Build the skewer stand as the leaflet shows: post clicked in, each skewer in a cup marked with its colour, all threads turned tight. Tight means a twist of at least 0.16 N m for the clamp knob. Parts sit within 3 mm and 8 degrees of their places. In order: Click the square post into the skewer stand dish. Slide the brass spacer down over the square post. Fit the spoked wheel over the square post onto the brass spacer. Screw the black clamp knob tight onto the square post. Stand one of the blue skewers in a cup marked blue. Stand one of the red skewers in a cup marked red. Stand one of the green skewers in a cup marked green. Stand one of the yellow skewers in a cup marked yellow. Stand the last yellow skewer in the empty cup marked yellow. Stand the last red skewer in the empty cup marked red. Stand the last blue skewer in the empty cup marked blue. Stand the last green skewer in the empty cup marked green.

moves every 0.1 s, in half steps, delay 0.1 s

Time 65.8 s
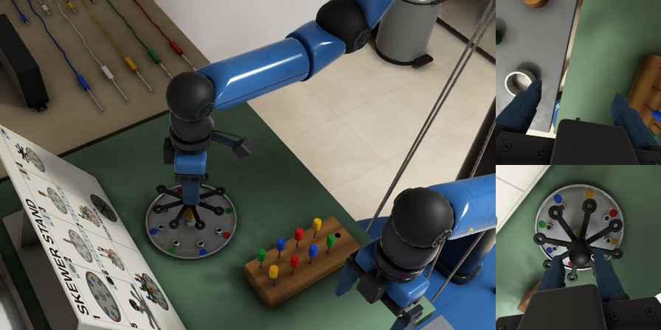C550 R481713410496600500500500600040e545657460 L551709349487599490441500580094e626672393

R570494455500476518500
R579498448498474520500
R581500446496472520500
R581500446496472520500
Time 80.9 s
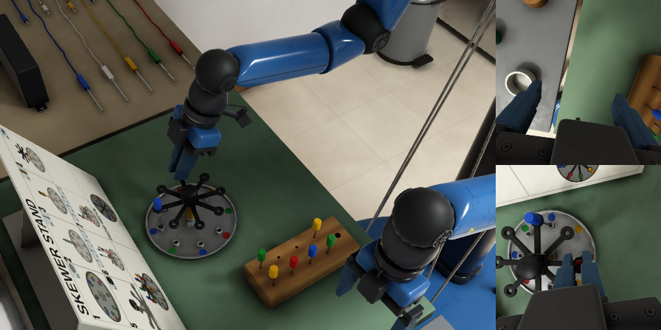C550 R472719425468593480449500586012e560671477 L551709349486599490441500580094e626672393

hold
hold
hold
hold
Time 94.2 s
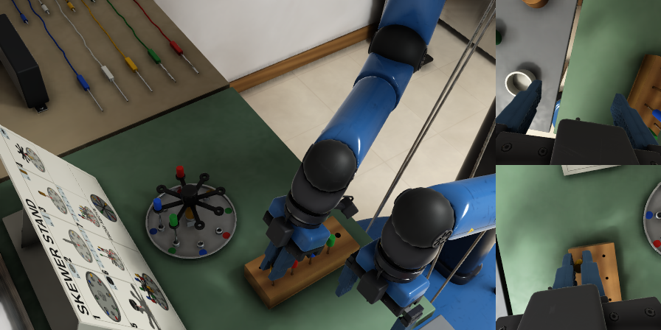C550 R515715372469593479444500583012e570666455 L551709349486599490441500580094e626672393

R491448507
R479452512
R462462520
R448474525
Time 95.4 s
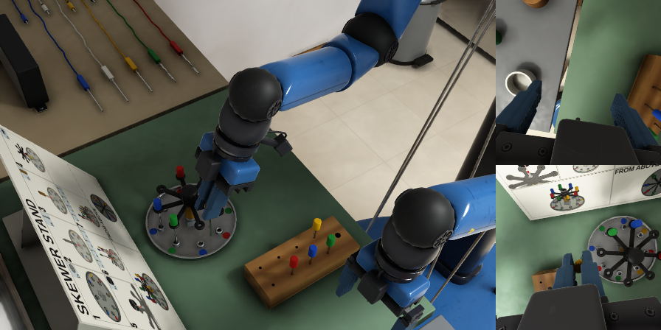C550 R486697390469593479445501583012e557663459 L551709349486599490441500580094e626672393

R437488579500502500500
R444488582
R449498577500502500500
R457512569502504500500
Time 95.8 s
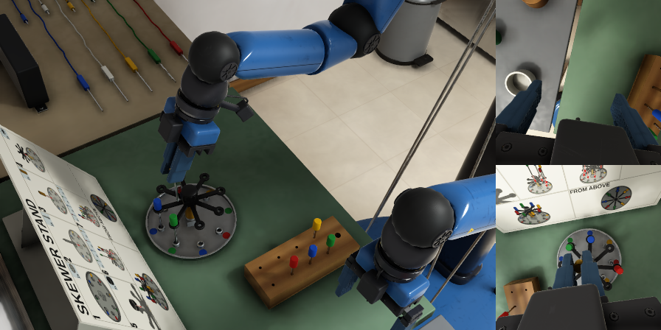C550 R471695407469593479446501584012e551663465 L551709349486599490441500580094e626672393

R470522545
R486526519
R496516504
hold
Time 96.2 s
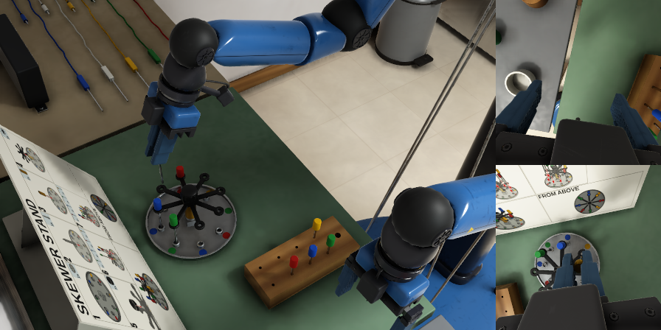C550 R464699417469593480447500585012e549663469 L551709349487599490441500580094e626672393

R502498500
hold
R500502500
R498510500
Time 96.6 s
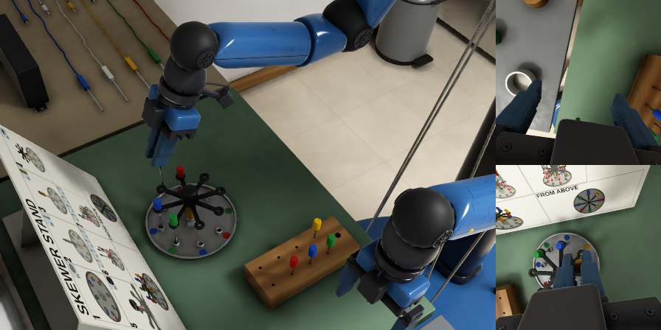C550 R464700417468593481447500585012e549663470 L551709349486599490441500580094e626672393

R496518498
R498526498
R500532500
R502544502
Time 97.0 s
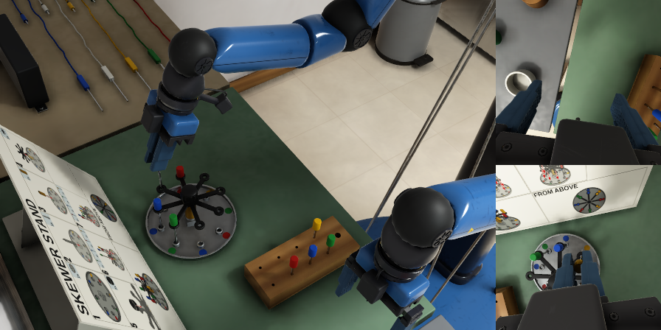C550 R464704417469593481447500585012e549663470 L551709349486599490441500580094e626672393

R500554502
R500548500
R502538500
R502528500
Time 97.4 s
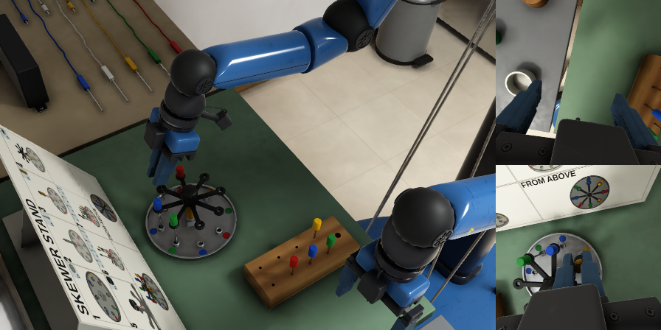C550 R464714417469593481447500585012e550664470 L551709349486599490441500580094e626672393

R500520500
hold
hold
R502500502
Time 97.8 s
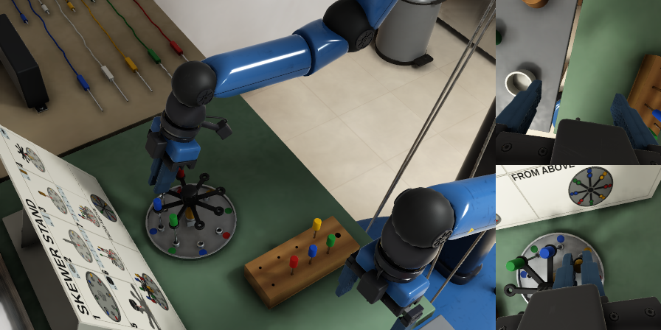C550 R464719417468593481447500585012e550664470 L551709349486599490441500580094e626672393

hold
R500500500500500500514
R500498500
hold
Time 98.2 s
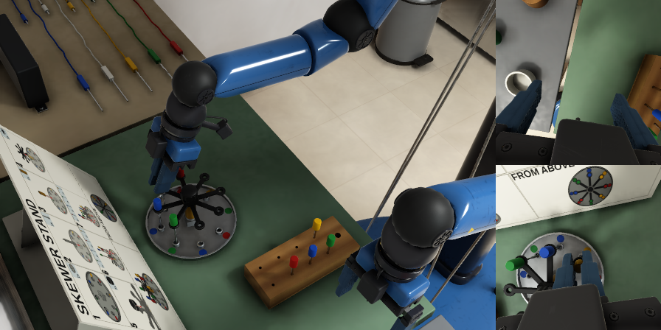C550 R464719417468593481447500585012e550665470 L551709349486599490441500580094e626672393

hold
hold
hold
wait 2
R500484500
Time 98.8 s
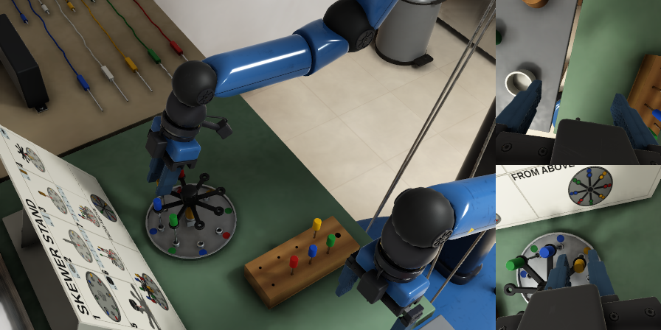C550 R464719417469593481447500585026e550665471 L551709349486599490441500580094e626672393

R502468500
R512458497
R525458493
R555470485
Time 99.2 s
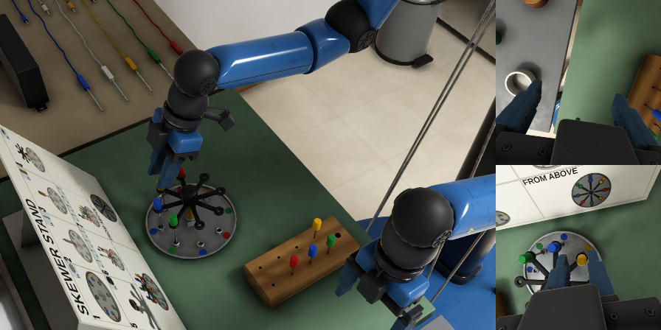C550 R466712417468593480447500585026e551665471 L551709349487599490441500580094e626672393

R582484474
R598496470500502500500
R602500470
R602504470
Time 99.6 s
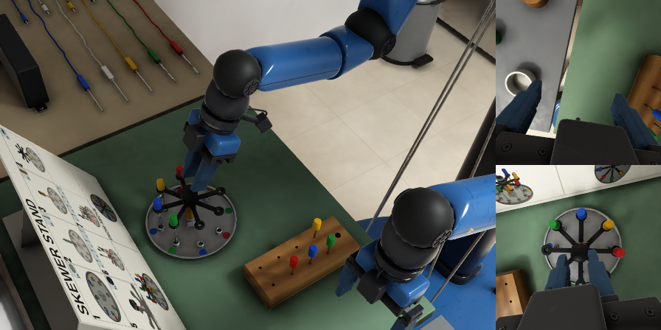C550 R484709411468593481448500586026e561670472 L551709349487599490441500580094e626672393

R600504470
R600506470
R600504470
R600504470500502500500
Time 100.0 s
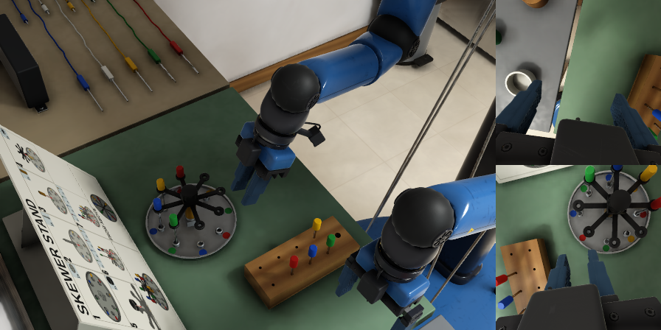C550 R506710405468593481448500586026e573674475 L551709349487599490441500580094e626672393

R598504470
R594504473
R586504475
R564504482
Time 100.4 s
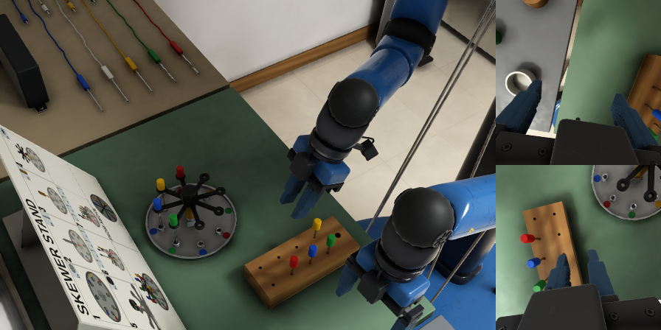C550 R529710398467593481449500586026e583677478 L551709349486599490441500580094e626672393

R541504488
R520504494
hold
R500500500
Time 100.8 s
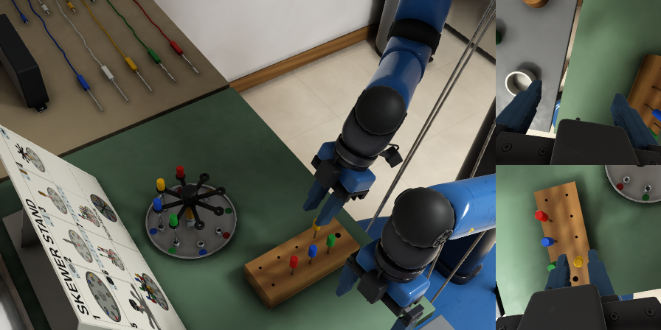C550 R535711397467593481449500586026e585677479 L551709349486599490441500580094e626672393

hold
R500502500
R500516500
R500530500
R500534500
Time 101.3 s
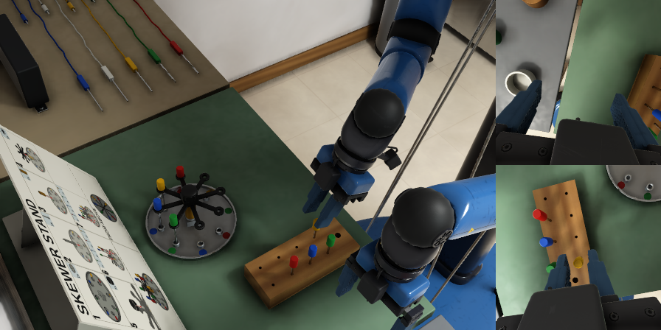C550 R535714397468593481449500586026e585677479 L551709349486599490441500580094e626672393

R500528500
R502516500
hold
hold
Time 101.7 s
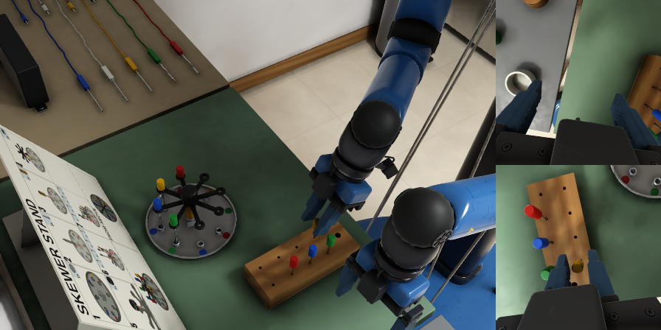C550 R535719396468593481449500586026e585677480 L551709349486599490441500580094e626672393

R500500500500502500474
hold
hold
hold
